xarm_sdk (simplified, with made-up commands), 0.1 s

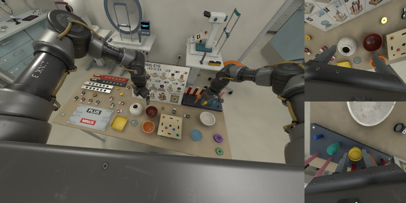R 578 -371 924, 0 0 -100, -48 88 0, 41. L 515 105 1006, 0 0 -100, -67 -75 0, 110. Base. Camera 121 5 1583, 54 4 -84, 7 -100 0
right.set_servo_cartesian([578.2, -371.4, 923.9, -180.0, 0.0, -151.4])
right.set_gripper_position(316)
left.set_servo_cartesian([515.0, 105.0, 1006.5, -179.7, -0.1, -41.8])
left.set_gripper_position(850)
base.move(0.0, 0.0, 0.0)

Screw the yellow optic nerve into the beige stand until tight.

right.set_servo_cartesian([572.0, -366.0, 970.7, -180.0, 0.0, -145.4])
right.set_gripper_position(239)
left.set_servo_cartesian([514.7, 105.0, 1006.8, -179.7, -0.1, -41.8])
